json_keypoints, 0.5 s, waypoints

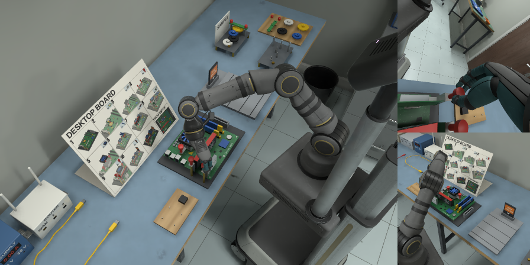R 294 356 125, 1 0 -100, -94 35 -1, 14, tips 13 25 105, 20 52 105, 6 53 106. Base. Camera -177 807 1157, 45 -41 -79, -67 -74 0
{"arm": {"points": [293.4, 356.0, 244.8, 310.1, 349.6, 124.9, 278.1, 361.7, 124.7], "thumb": [13.2, 25.4, 104.9], "index": [20.4, 51.8, 105.0], "middle": [5.6, 52.7, 105.6]}, "base": [0.0, 0.0, 0.000]}

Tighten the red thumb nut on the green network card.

{"arm": {"points": [294.9, 356.2, 245.3, 293.7, 345.7, 125.3, 295.1, 365.6, 125.2], "thumb": [13.7, 36.9, 100.9], "index": [19.4, 47.3, 103.5], "middle": [5.1, 46.9, 103.4]}, "base": [0.0, 0.1, 0.000]}
